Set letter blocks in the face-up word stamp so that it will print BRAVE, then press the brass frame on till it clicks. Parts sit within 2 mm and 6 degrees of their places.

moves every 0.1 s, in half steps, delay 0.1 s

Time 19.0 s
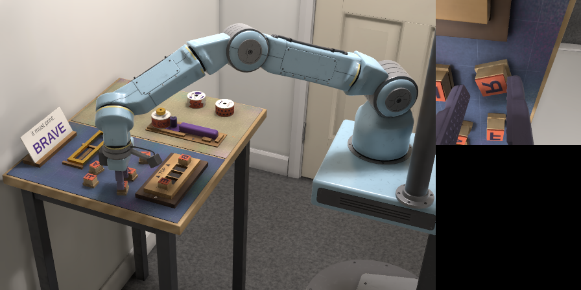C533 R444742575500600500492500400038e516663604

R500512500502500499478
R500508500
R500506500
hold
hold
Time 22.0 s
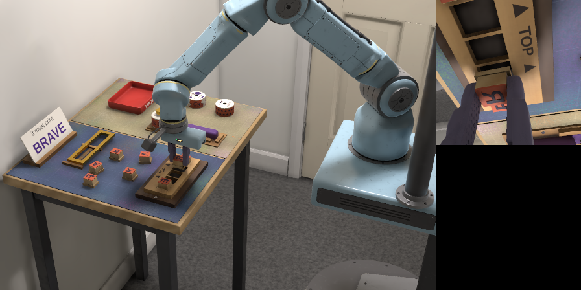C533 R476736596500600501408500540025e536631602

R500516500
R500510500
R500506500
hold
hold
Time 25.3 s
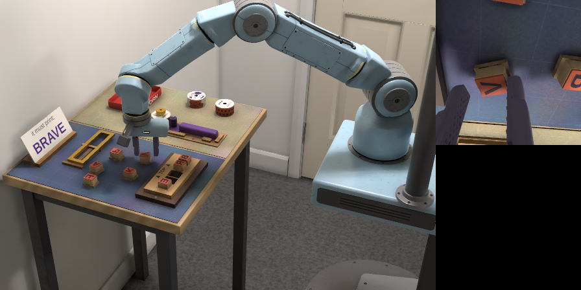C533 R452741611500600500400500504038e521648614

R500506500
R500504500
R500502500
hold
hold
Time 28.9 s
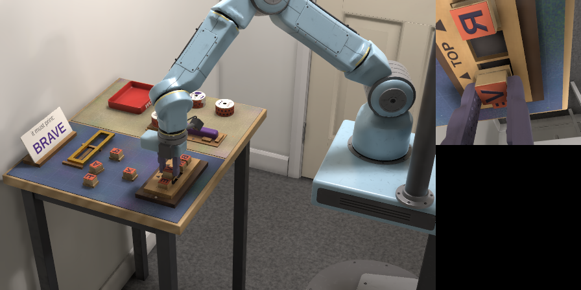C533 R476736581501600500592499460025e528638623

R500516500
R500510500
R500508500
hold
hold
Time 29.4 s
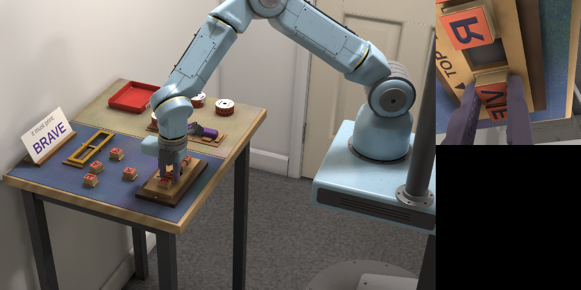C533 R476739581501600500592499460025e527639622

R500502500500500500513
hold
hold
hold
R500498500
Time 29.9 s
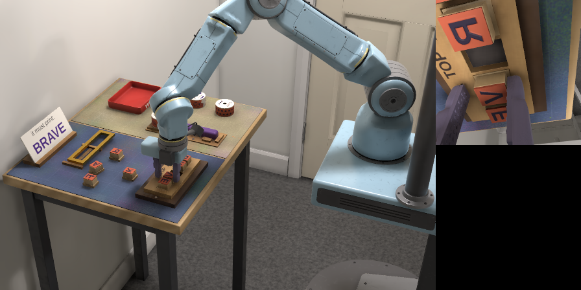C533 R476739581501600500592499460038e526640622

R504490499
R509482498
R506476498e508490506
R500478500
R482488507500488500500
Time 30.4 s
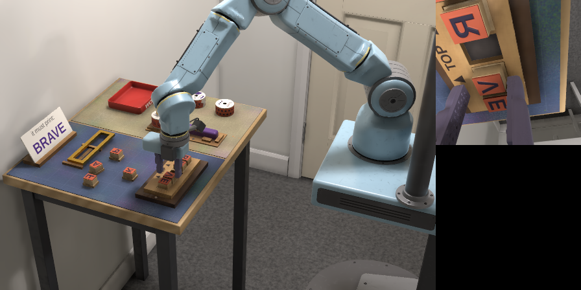C533 R477735581501600500592499460038e528637623

R465496515501472502500
R439502527503452503500
R418502537504436502500
R408502540504430502500
R411500538505430503500
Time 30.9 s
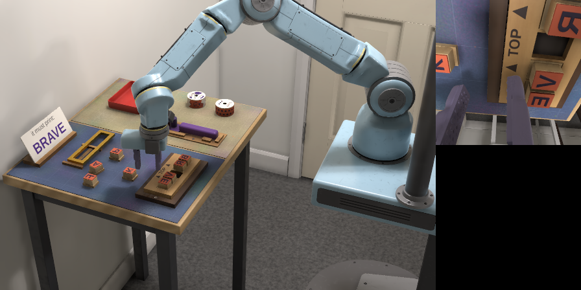C533 R462735587499600502600501499038e523644626

R412500539505430503500e466562513
R415500539505432503500e467566508
R418504540505434503500
R424506531505438503500
R430508529506446500500
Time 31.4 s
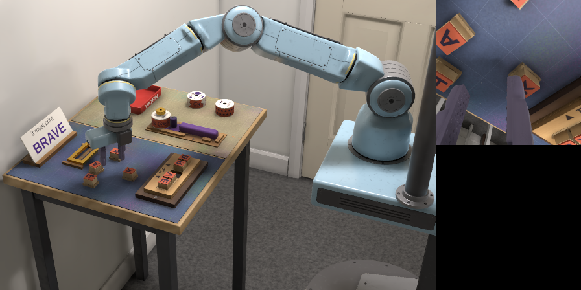C533 R439735597495600504581502558038e514661627

R443508526506456500500
R462508514504468502500
R482504507
R494502502
hold
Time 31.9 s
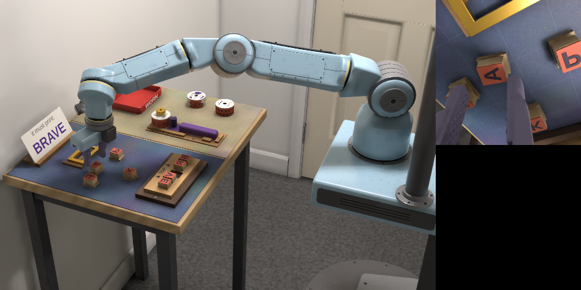C533 R428737602493600506561500579038e510676621

R500498500500498500500
hold
hold
R497510500
R497522500
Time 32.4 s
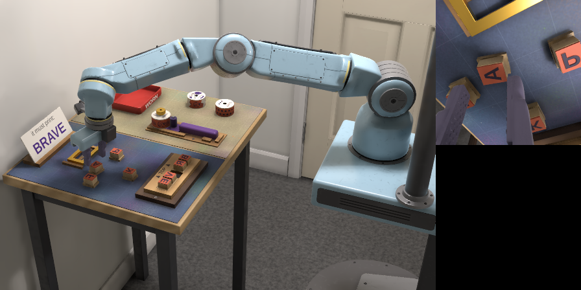C533 R428737602493600505560500580038e510676621

R497528500
R498524501
R498520501
R500512500500500500478
R500506500
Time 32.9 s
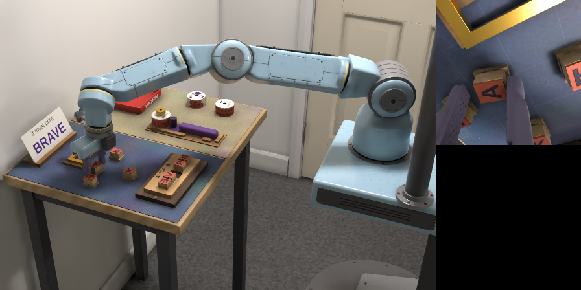C533 R428743602493600505561500580038e509680621

R500504500
hold
hold
hold
hold
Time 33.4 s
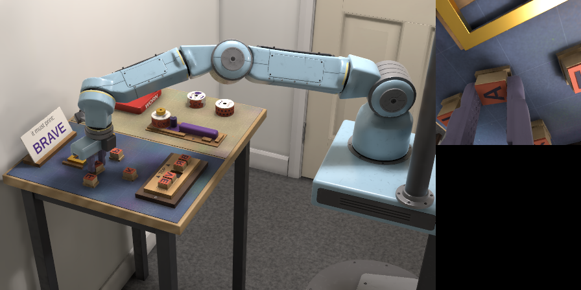C533 R428743602493600505560500580025e509680621

R513486497500510500500
R532468491499524498500
R554442485497540500500
R570436479497552500500
R580450476499558498500e538408528
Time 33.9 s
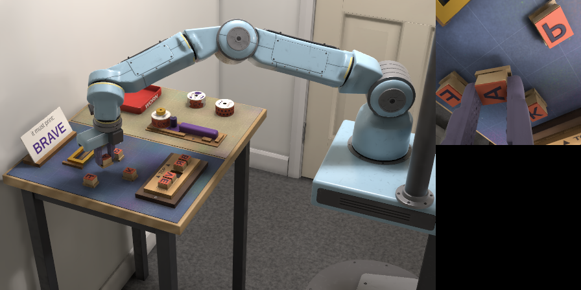C533 R436735600495600506577500564025e512669625

R580476476499560498500e534428521
R581492477499562498500
R583496476499562498500
R580500476499562498500
R578502477500562497500
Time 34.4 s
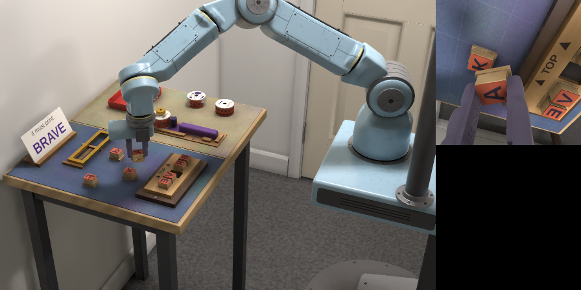C533 R458730593499600507599500513025e521647629

R578504477502560499500
R574506478502556499500
R561508482502546499500
R541508489502532499500
R519506494
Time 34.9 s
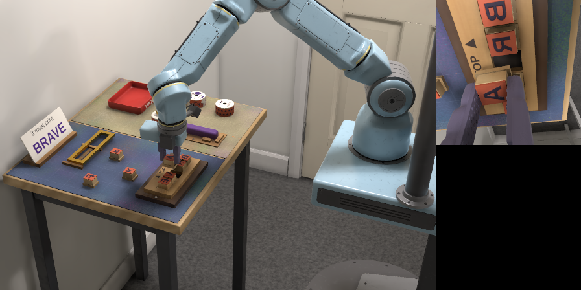C533 R477731588503600508593500464025e529636626

R506502498500504500500
hold
hold
R499510498
R499522498502500499500
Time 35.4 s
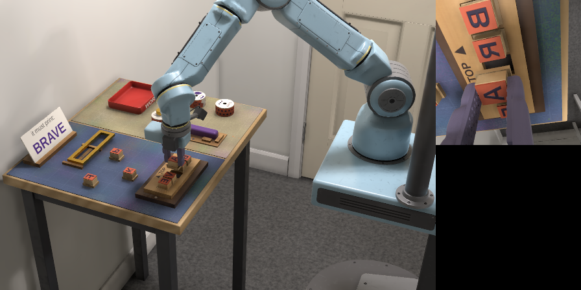C533 R479733588504600508592500460025e529636625

R500526500
R500522500
R501518502
R500514500
R500510500
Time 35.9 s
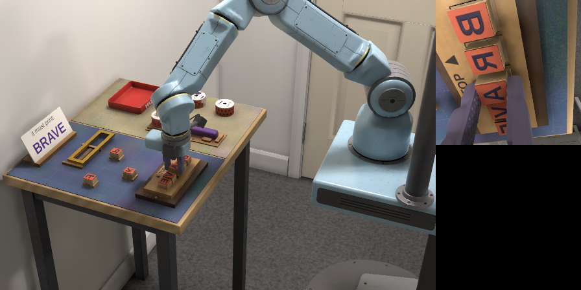C533 R479738588504600509592499460025e527639624

R500508500
hold
hold
R500500500500500500513
hold
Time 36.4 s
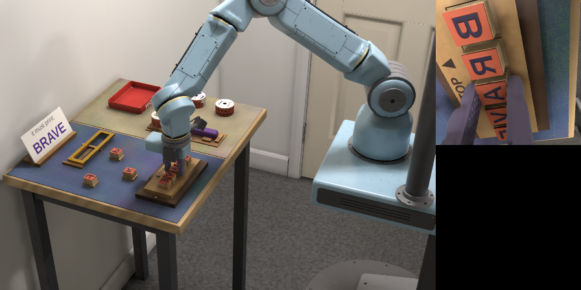C533 R479739588504600509592500460025e527639624

hold
hold
R500498500500500500519
R504490499
R507482496
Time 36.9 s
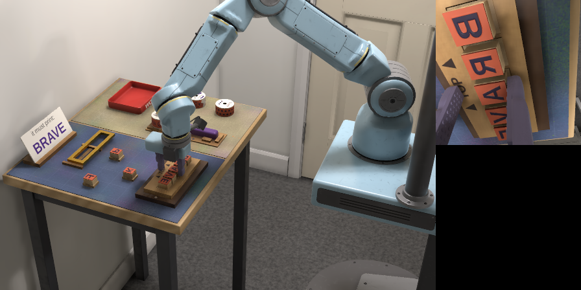C533 R479739588504600509592500460050e527639624

R507478496
R500480500
R485486510498500501500
R466494522
R442500537500500503500
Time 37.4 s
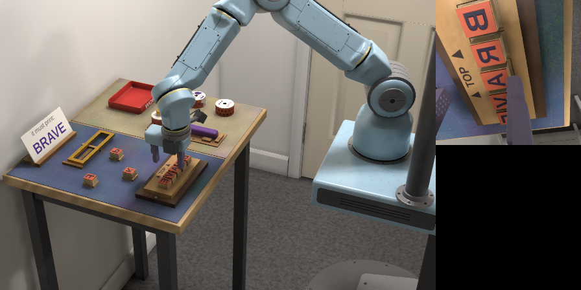C533 R478734588503600508592500460057e529636625

R424502547498500504500
R415502552497500505500e472542529
R414500553497500505500e471546528
R414500553497500505500e470548521
R412500555498500507500e471552515
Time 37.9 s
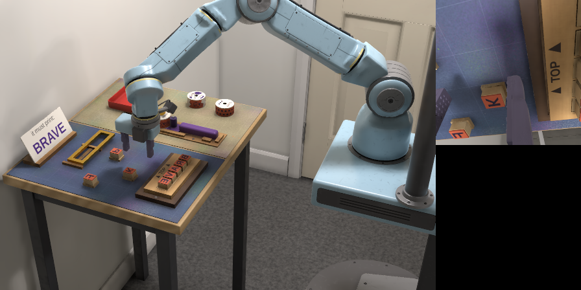C533 R456734601500600506592503460057e523646630

R415502555498500507500
R417502554
R421508550498502504500
R429514543498500507500
R441516535
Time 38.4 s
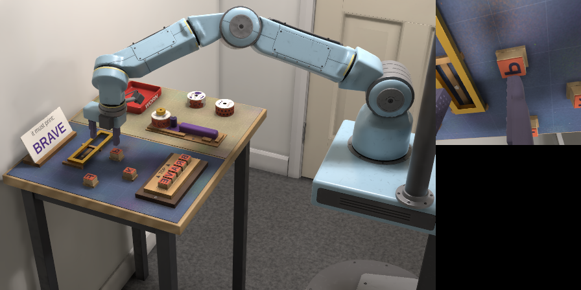C533 R432736616494600503591506460057e513667632

R454518529500500503500
R469516516
R487508506
R497502503
hold
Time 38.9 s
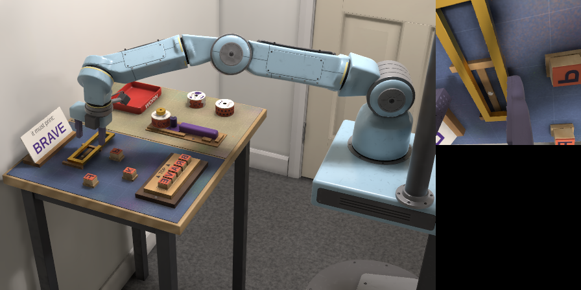C533 R425739621493600503591507460057e509679628

hold
R497506500496500495500
R498512501495500491500
R502518499495500488500
R503514497
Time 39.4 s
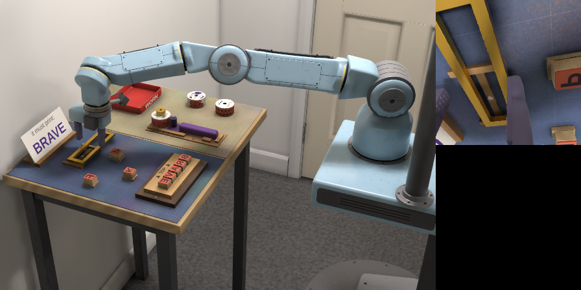C533 R425740621498600501592503460057e508685626

R500516497
R501510502
R500508500
hold
hold
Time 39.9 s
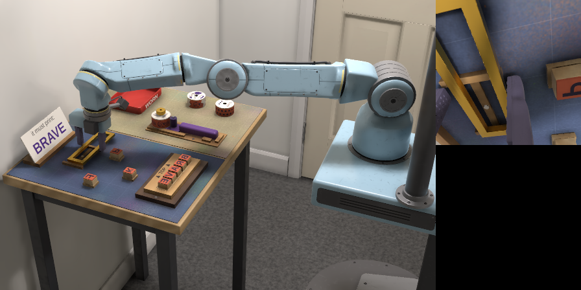C533 R425743621500600500592500460057e507693623

R500500500500500500481
hold
hold
hold
hold
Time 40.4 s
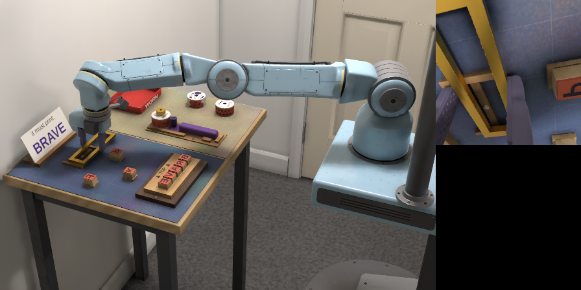C533 R425743621500600500592500460047e507693623

hold
hold
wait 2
R509484495
R521468487
R533458480
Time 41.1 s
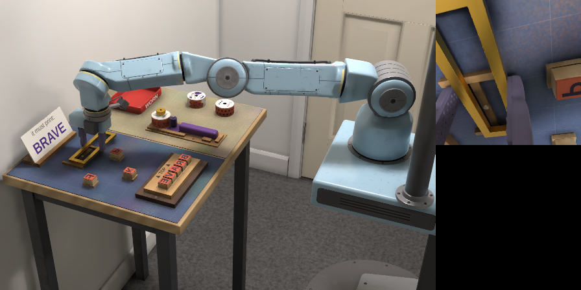C533 R426743620500600500592500460047e507689625

R540462473
R545460472
R553466467
R564484458
R574496454e533432517
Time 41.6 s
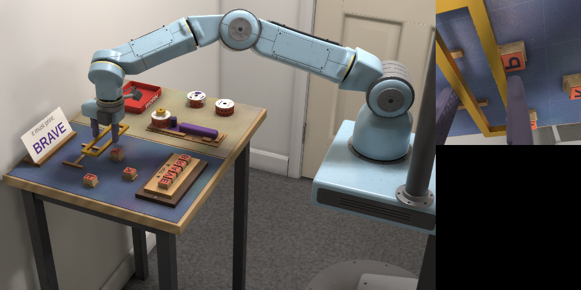C533 R437732613499600500592501460047e514662632

R576500453e532440512
R576500453
R576498453
R576500453499498498500
R576500453
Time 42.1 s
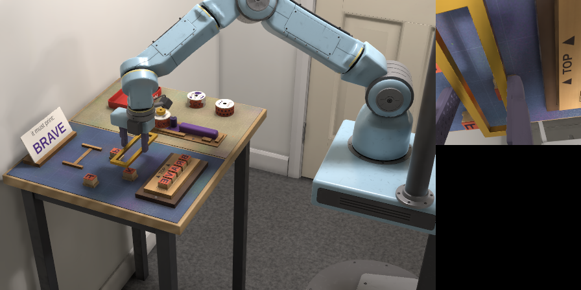C533 R458732601499600500591501460047e523645633

R576502453
R573504453
R564508461
R546510471
R528506484
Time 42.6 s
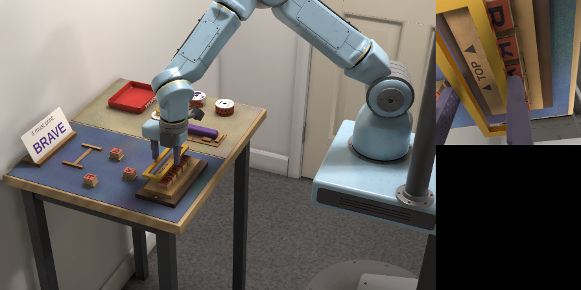C533 R478733588500600500592500460047e530635629

hold
R502500499
hold
hold
R503502503
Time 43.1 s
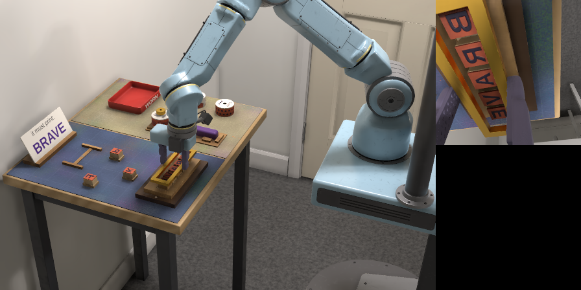C533 R481734586500600500592500460047e531634628

R502504506
R501506504
R500506500
R500508500
R500508500
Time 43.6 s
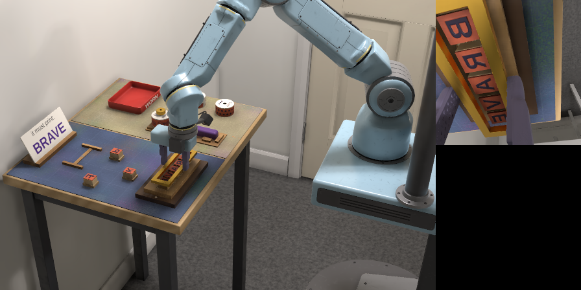C533 R482735587500600500592500460047e531634628

R500510500
R500508500
R500504500
hold
hold
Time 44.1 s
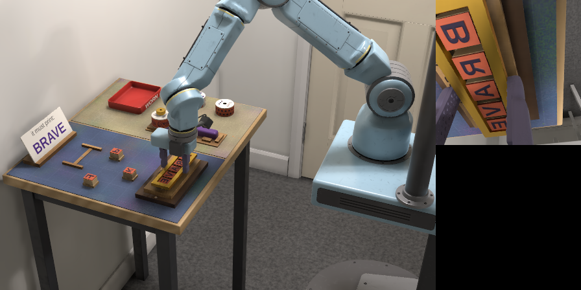C533 R481737587500600500592500460047e530635628

R500506500
R500512500
R500514500
R500512500
R501512502
R501518502
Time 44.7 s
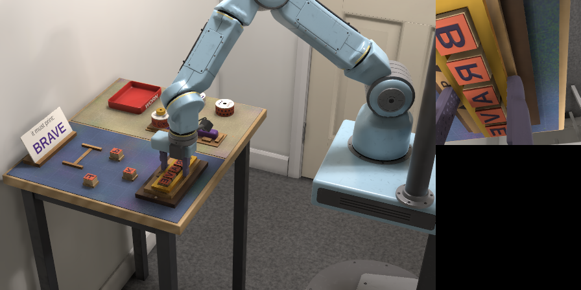C533 R481739587499600500592501460047e529636627

R501528502
R501534502
R501532502
R501526502
R501516502
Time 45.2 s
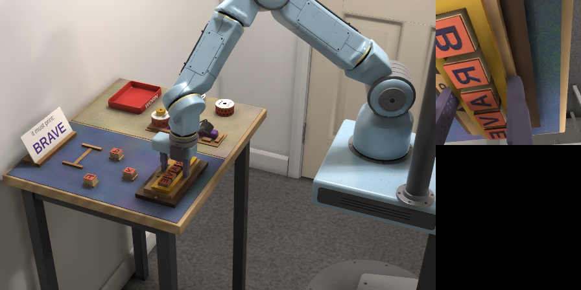C533 R481740587498600500592502460047e529636627

R501504502
R501496502
R501490502
R501488502
hold
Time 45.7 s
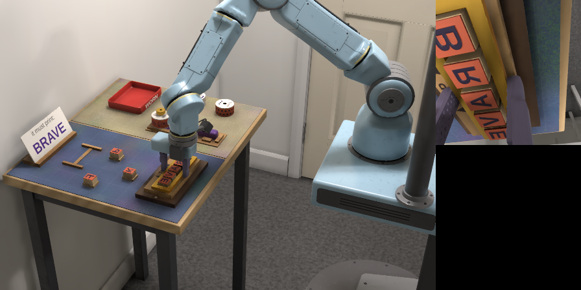C533 R481740587500600500592500461047e529636627

hold
hold
R501502502500500500500
R501508502500500500511
R501508502
hold
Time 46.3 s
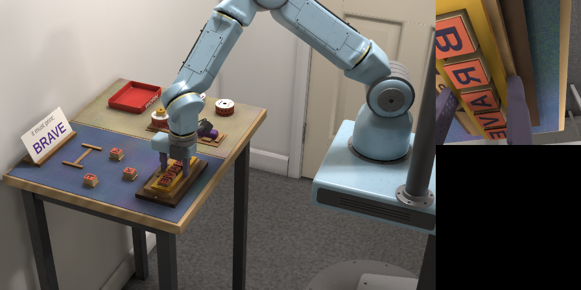C533 R482740587500600499592500460051e529636628

hold
R500498500
R503488497
R506476498
R506458498
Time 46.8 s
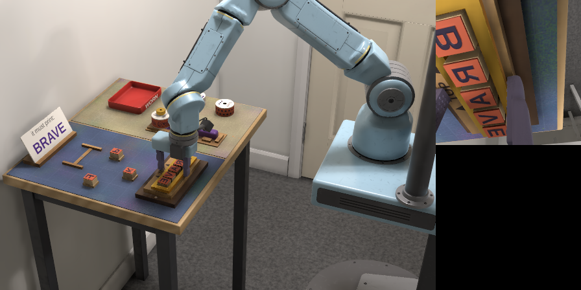C533 R482739587500600499592500461058e529636628

R504442499500500500514e523474512
R507428502
R515422505
R528424505
R535434507
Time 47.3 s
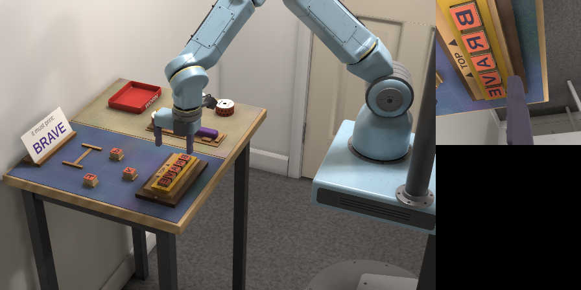C533 R486719587499600500592501461072e540624630

R539454508
R539468508
R524484506
hold
hold
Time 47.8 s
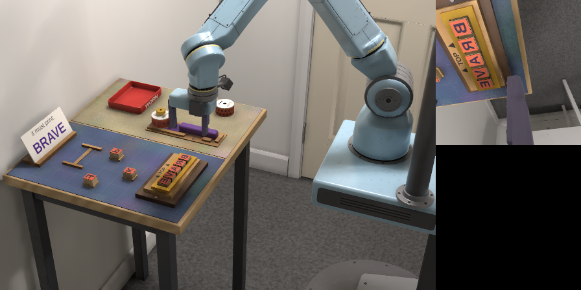C533 R493711589499600500592500461072e548618632

R502500499
hold
hold
hold
hold
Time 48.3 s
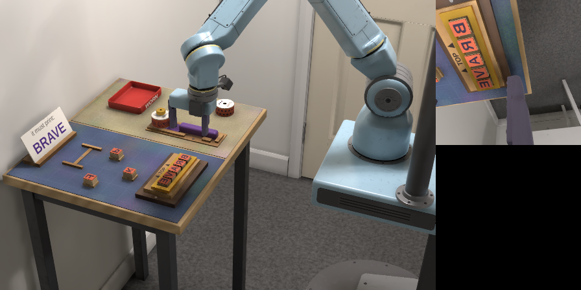C533 R493711589500600500592500461072e548618632

hold
hold
hold
hold
hold
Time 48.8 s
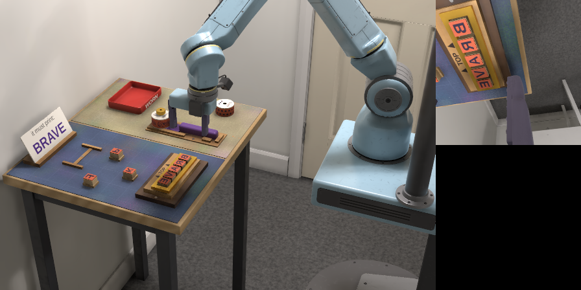C533 R493711589500600500592500461072e548618632

done
